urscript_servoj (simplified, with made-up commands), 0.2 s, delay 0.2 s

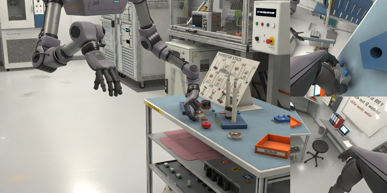R joints 7 24 114 20 -83 10, 502 -367 313, 0 0 -100, 100 0 0, 96, tips 15 -12 123, 26 105 124, 5 106 125, -16 106 122, -40 102 103. L joints -13 26 79 88 -48 -144, 358 338 19, 64 1 -76, -2 100 -1, 48, tips 16 -14 125, 23 -77 125, 5 -78 126, -12 -43 56, -28 -40 51. Torso joints 711. Base. Camera 1616 -1283 657, -69 68 -25, 71 71 -1
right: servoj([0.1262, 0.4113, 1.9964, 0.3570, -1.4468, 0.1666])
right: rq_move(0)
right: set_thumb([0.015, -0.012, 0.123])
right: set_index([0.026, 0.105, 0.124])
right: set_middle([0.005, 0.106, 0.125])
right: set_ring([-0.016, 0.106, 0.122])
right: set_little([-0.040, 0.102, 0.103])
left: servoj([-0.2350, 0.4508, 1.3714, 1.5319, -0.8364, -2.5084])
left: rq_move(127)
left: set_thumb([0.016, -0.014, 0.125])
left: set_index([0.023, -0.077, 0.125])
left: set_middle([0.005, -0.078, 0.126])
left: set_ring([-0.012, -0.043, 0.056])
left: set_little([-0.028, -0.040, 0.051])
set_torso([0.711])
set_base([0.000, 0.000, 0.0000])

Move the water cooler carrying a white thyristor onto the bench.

left: servoj([-0.2360, 0.4497, 1.3737, 1.5273, -0.8348, -2.5056])
left: rq_move(102)
left: set_thumb([0.016, -0.008, 0.124])
left: set_index([0.024, -0.085, 0.125])
left: set_middle([0.005, -0.084, 0.126])
left: set_ring([-0.012, -0.042, 0.058])
left: set_little([-0.027, -0.039, 0.051])
set_base([0.000, 0.000, -0.0002])
